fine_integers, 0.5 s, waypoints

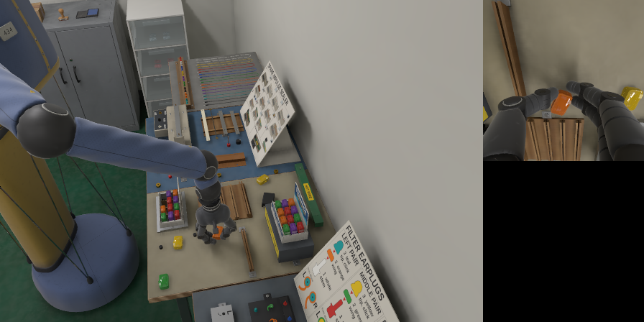R 840 -358 39, 2 8 -100, -98 -20 -3, 17, tips 0 -20 175, 15 14 175, -15 25 178. Base. Camera 1051 -1227 1188, -10 74 -67, 99 10 -3
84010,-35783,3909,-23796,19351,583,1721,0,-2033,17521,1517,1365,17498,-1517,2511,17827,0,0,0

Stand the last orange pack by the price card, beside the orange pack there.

82336,-35139,8589,-14166,24466,-66,1796,0,-2092,17609,1517,2036,17745,-1517,1864,17704,2,5,7
